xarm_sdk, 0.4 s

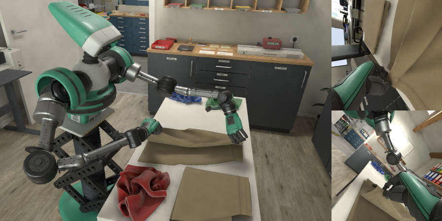R 364 15 881, 10 60 -79, -12 80 59, 0, tips 15 48 124, 22 62 127, 3 45 124, -12 47 122, -28 49 109. L 752 168 853, 51 31 -80, -13 95 29, 0, tips 20 -46 123, 21 -62 125, 4 -46 124, -13 -51 121, -28 -52 109. Base. Camera 775 -870 1520, -32 82 -47, 93 38 2
right.set_servo_cartesian([363.6, 14.7, 881.2, 143.2, 8.5, -178.0])
right.set_gripper_position(0)
right.move_thumb(15.1, 47.9, 124.3)
right.move_index(22.0, 61.5, 126.8)
right.move_middle(3.5, 44.8, 124.3)
right.move_ring(-12.5, 47.1, 122.0)
right.move_little(-28.1, 48.8, 109.4)
left.set_servo_cartesian([752.4, 168.1, 853.4, 160.2, 31.9, 177.0])
left.set_gripper_position(0)
left.move_thumb(19.6, -45.8, 122.7)
left.move_index(21.5, -62.4, 124.9)
left.move_middle(3.6, -46.4, 124.4)
left.move_ring(-12.5, -50.5, 121.1)
left.move_little(-27.9, -52.2, 109.5)
base.move(0.0, 0.0, 0.0)

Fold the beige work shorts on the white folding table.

right.set_servo_cartesian([367.4, -9.5, 842.5, 139.7, 8.2, -178.6])
right.move_thumb(16.1, 62.8, 118.3)
right.move_index(20.5, 47.5, 121.9)
right.move_middle(4.1, 42.2, 122.7)
right.move_ring(-12.5, 47.0, 122.0)
right.move_little(-27.6, 49.2, 109.4)
left.set_servo_cartesian([754.3, 155.1, 833.4, 156.3, 31.7, 174.9])
left.move_thumb(19.2, -71.4, 108.0)
left.move_index(20.4, -47.2, 119.6)
left.move_middle(5.4, -39.3, 120.5)
left.move_little(-27.9, -52.7, 109.5)
base.move(0.0, -0.1, 0.0)
